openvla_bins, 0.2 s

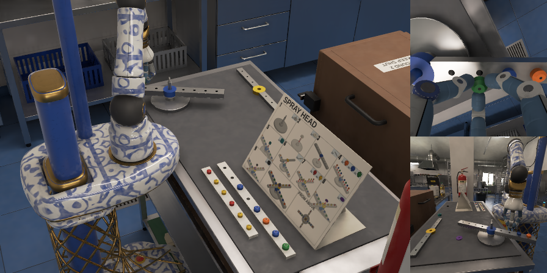R -241 -231 2084, 2 79 61, -82 -34 47, 16, tips 0 -15 146, 14 9 147, -14 8 147. Base. Camera 1206, 0 -79 -61

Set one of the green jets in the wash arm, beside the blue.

128 132 132 128 128 128 2 128 128 129 128 127 128 128 128 128 128 128 128
